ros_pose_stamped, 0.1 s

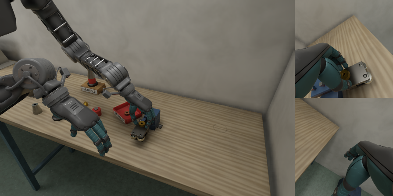R 458 -23 200, 0 0 -100, 100 0 0, 96, tips 15 -12 123, 21 106 124, 4 106 125, -13 107 122. L 503 218 81, 1 -2 -100, -99 -13 0, 32, tips 15 -23 124, 24 -70 126, 6 -71 126, -10 -40 66. Base. Camera 763 -308 597, -34 76 -56, 92 40 -1
right_pose: {position: {x: 0.4583, y: -0.0228, z: 0.1998}, orientation: {x: -0.707, y: -0.707, z: 0.001, w: 0.000}}
right_gripper: {position: 0.0960}
right_thumb: {thumb_x: 0.0149, thumb_y: -0.0120, thumb_z: 0.1231}
right_index: {index_x: 0.0211, index_y: 0.1057, index_z: 0.1242}
right_middle: {middle_x: 0.0039, middle_y: 0.1063, middle_z: 0.1253}
right_ring: {ring_x: -0.0126, ring_y: 0.1067, ring_z: 0.1216}
left_pose: {position: {x: 0.5032, y: 0.2177, z: 0.0815}, orientation: {x: 0.752, y: -0.660, z: 0.009, w: 0.005}}
left_gripper: {position: 0.0325}
left_thumb: {thumb_x: 0.0148, thumb_y: -0.0230, thumb_z: 0.1245}
left_index: {index_x: 0.0239, index_y: -0.0704, index_z: 0.1257}
left_middle: {middle_x: 0.0064, middle_y: -0.0706, middle_z: 0.1255}
left_ring: {ring_x: -0.0099, ring_y: -0.0402, ring_z: 0.0658}
base: {forward: 0.0000, left: 0.0000, turn_left: 0.000}

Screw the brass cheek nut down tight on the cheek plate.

right_pose: {position: {x: 0.4587, y: -0.0227, z: 0.2000}, orientation: {x: -0.707, y: -0.707, z: 0.000, w: 0.000}}
left_pose: {position: {x: 0.5046, y: 0.2176, z: 0.0808}, orientation: {x: 0.904, y: -0.428, z: 0.004, w: 0.003}}
left_gripper: {position: 0.0327}
left_thumb: {thumb_x: 0.0147, thumb_y: -0.0235, thumb_z: 0.1246}
left_index: {index_x: 0.0240, index_y: -0.0700, index_z: 0.1257}
left_middle: {middle_x: 0.0064, middle_y: -0.0707, middle_z: 0.1256}
left_ring: {ring_x: -0.0099, ring_y: -0.0403, ring_z: 0.0656}
base: {forward: 0.0002, left: 0.0000, turn_left: 0.000}
